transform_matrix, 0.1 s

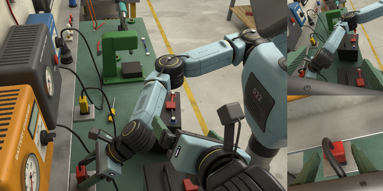R 638 90 265, 76 0 -65, 0 -100 0, 62. L 404 204 546, 6 -91 -42, -92 11 -38, 110. Camera 533 503 920, -12 -73 -67, -99 16 0
right matrix: 0.651 0.001 0.759 0.638 -0.002 -1.000 0.003 0.090 0.759 -0.004 -0.651 0.265; gripper: 0.062
left matrix: -0.394 -0.917 0.061 0.404 -0.407 0.114 -0.906 0.204 0.824 -0.382 -0.418 0.546; gripper: 0.110

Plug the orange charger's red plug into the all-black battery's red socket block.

right matrix: 0.649 0.003 0.760 0.650 -0.002 -1.000 0.005 0.090 0.760 -0.005 -0.649 0.255
left matrix: -0.394 -0.917 0.061 0.404 -0.406 0.114 -0.906 0.204 0.824 -0.382 -0.418 0.546
